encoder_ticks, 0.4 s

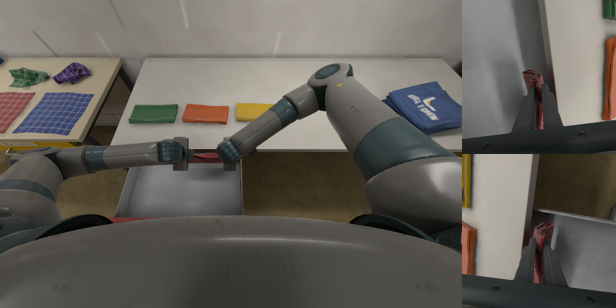R joints 77 8 -123 117 38 -80 35, 476 5 857, 42 -1 -91, -91 0 -42, 12. L joints 44 46 -85 129 23 -85 -6, 476 198 857, 42 0 -91, 91 -1 42, 11. Torso joints 842. Base. Head 0 62. Camera 120 2 1548, 47 0 -88, 0 -100 0
2923,2141,647,3375,2484,1135,2451,12,2554,2572,1075,3516,2306,1083,1980,11,842,0,0,2048,2048,2753

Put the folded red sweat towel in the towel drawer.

2848,2129,604,3309,2384,1147,2468,7,2489,2558,1048,3442,2195,1156,1997,7,842,0,0,2048,2048,2753
